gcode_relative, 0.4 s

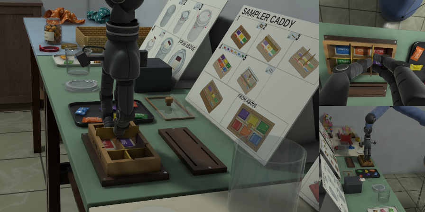R 676 -180 58, -2 6 -100, -32 94 6, 0, tips 0 -10 176, 15 10 178, -15 9 178. Camera 735 -1021 390, 2 95 -32, 100 0 6

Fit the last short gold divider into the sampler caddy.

G91 G1 X0.9 Y-1.3 Z-1.5
